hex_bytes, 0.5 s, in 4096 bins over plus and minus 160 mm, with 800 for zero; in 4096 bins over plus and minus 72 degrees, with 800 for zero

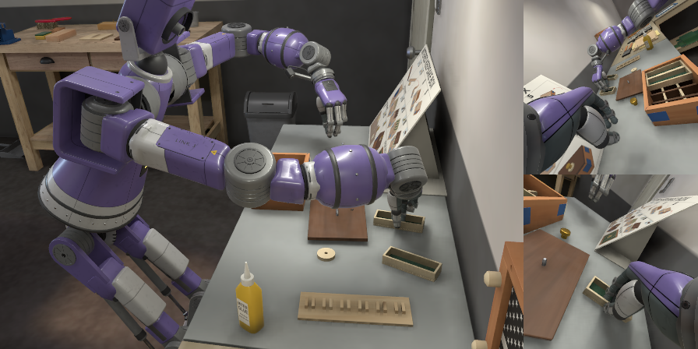R 268 624 944, 2 100 6, 35 -6 93, 0, tips 15 39 124, 23 54 125, 7 53 125, -10 40 64. L 156 534 1266, 5 99 -16, -30 17 94, 14, tips 15 -32 125, 24 -61 125, 7 -61 125, -10 -40 66. Base. Camera 1507, -3 46 89, 100 6 0

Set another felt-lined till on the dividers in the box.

8008225F4800800800FFF8008008008047EC8038037EE80380080E7C2800800800800800800DAA800800800800800800800800800800800800800800800
